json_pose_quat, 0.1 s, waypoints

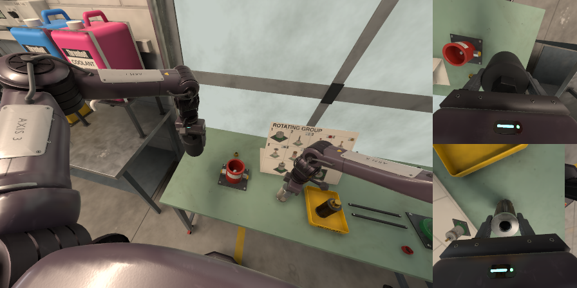R 508 -236 952, 0 0 -100, -96 27 0, 53. L 539 230 1135, 0 0 -100, -7 100 0, 86. Base. Camera 135 20 1612, 65 17 -74, 25 -97 0
{"right": {"position": [0.508, -0.236, 0.952], "rotation": [0.000, -0.602, 0.798, -0.002], "gripper": 0.053}, "left": {"position": [0.539, 0.230, 1.135], "rotation": [0.000, -0.037, 0.999, -0.002], "gripper": 0.086}, "base": [0.000, 0.000, 0.000]}

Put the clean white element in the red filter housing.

{"right": {"position": [0.511, -0.224, 1.003], "rotation": [0.002, -0.601, 0.799, 0.000], "gripper": 0.047}, "left": {"position": [0.539, 0.230, 1.136], "gripper": 0.076}}
